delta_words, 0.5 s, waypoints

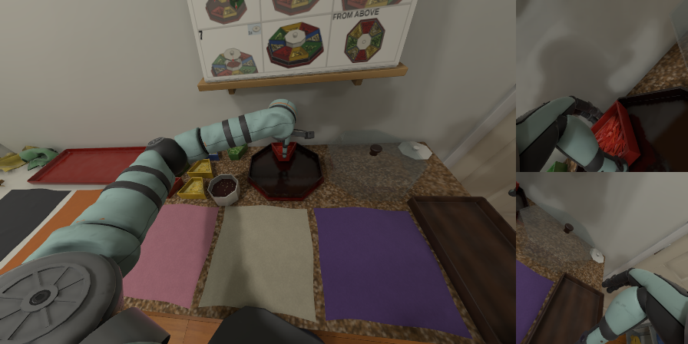R 398 289 123, 0 100 0, 42 0 91, 81, tips 13 -10 103, 18 89 104, 3 89 105. L 50 410 471, 0 100 0, -8 0 -100, 64, tips 13 -2 104, 18 -78 105, 4 -79 105. Base. Head 26 36. Camera 1264, -8 74 66, 99 11 0

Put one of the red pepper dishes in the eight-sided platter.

R right 0 tipaway 0 L right 3 down 4 away 17 tipnear 1 tipright 2 close 15t499485500i500510501m500505500
